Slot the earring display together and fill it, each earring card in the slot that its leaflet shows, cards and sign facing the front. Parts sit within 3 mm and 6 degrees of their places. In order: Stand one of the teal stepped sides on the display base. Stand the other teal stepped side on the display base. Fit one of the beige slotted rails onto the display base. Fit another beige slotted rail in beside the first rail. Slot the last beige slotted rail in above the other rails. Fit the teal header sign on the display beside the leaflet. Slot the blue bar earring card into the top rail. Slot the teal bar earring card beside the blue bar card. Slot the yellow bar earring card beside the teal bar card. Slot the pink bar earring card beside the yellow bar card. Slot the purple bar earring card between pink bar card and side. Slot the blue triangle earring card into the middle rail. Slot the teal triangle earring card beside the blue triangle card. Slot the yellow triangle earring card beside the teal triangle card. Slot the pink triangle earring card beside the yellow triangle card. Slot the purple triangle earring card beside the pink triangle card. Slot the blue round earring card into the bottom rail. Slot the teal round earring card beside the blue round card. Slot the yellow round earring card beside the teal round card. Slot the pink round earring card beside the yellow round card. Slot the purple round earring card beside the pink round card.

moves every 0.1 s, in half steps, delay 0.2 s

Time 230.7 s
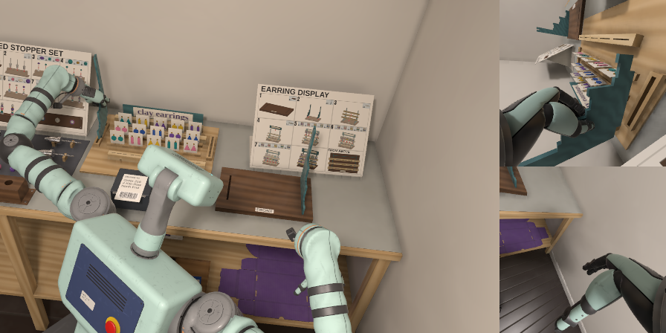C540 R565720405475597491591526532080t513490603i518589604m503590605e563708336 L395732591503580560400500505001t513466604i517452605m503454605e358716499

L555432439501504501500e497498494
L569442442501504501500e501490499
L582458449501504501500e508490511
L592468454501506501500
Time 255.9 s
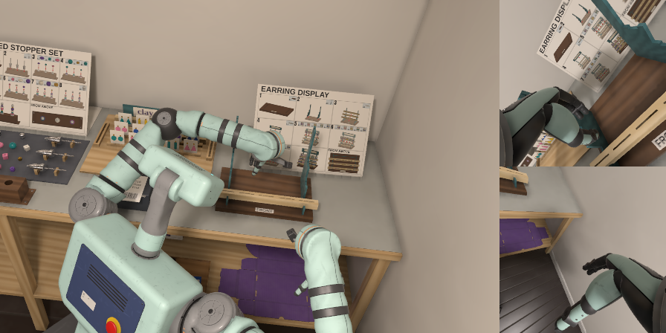C540 R565720404475596491591526532080t513490603i518589604m503590605e563708336 L524726524484599501502502400030t513482604i517439605m504439605e456684512

L398476548496488496500e409494534
L398484548497488497500
L398490548497488497500
L398492548497488497500
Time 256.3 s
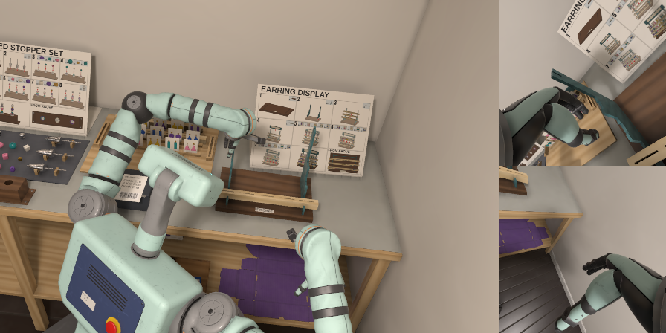C540 R565720404475596491591526532080t513490603i518589604m503590605e563708336 L502721534488599498510499401030t513482604i517439605m504439605e435681519

L397496549497488497500
L398502551497488497500
L398506551497488497500
L398508551497488497500e417544510
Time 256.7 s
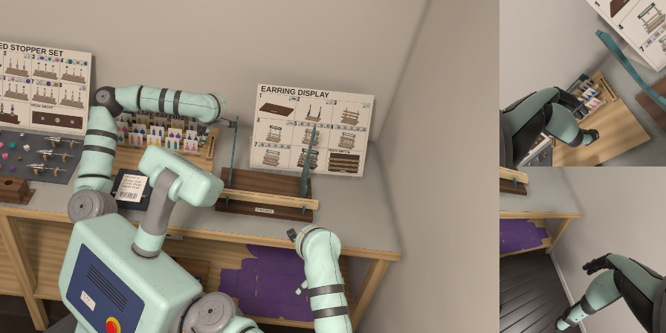C540 R565720404475596491591526532080t513490603i518589604m503590605e563708336 L483721544491600495518497402030t513482604i517439605m504439605e413685522

L398510551497488497500
L399512552499488496500
L401516551499488496500
L402518549497488497500
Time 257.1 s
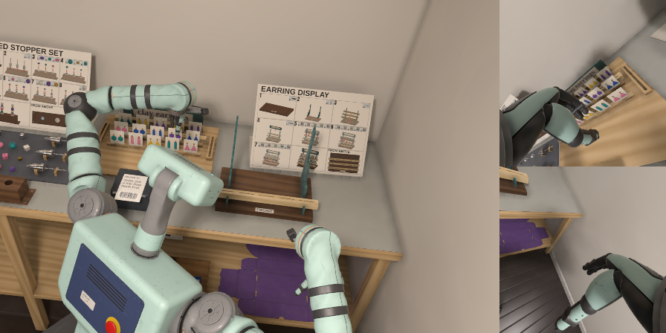C540 R565720404475596491591526532080t513490603i518589604m503590605e563708336 L461723555496600493526494404030t513482604i517439605m504439605e394695523

L404520551497490497500
L405520552499490496500
L407524551499488496500
L407526551499488496500
